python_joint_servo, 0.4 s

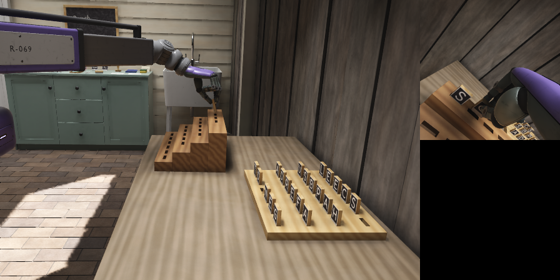R joints -60 88 258 -54 -67 69, 588 640 173, 33 -11 -94, 94 5 33, 4, tips 15 39 122, 21 59 122, 4 57 124, -9 31 78, -18 32 70. Torso joints 658. Base. Camera 526 -543 382, 5 96 -29, 100 -4 3
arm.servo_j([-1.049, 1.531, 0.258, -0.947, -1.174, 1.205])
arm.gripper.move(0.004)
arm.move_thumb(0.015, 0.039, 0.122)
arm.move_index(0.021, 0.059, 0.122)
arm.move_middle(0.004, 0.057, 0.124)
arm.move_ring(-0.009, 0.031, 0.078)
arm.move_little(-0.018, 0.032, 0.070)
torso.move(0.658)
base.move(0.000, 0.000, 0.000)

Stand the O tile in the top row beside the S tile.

arm.servo_j([-1.047, 1.519, 0.251, -0.957, -1.128, 1.175])
arm.gripper.move(0.000)
arm.move_thumb(0.015, 0.046, 0.120)
arm.move_index(0.021, 0.055, 0.121)
arm.move_middle(0.004, 0.052, 0.122)
arm.move_ring(-0.009, 0.031, 0.077)
arm.move_little(-0.018, 0.033, 0.071)
